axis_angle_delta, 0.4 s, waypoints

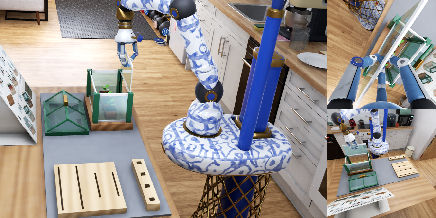R 341 -279 1130, -6 20 -98, 100 3 -5, 1, tips 0 -11 147, 6 4 146, -6 4 146. Base. Camera 709 1489 1873, -27 -85 -46, -96 24 12

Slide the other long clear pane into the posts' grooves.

position: 0.0 0.0 -6.6; gripper: 0.0; thumb: 0.0 1.0 -0.5; index: -1.0 -0.7 -0.6; middle: 0.9 -0.6 -0.6
base: 0.0 0.0 0.0
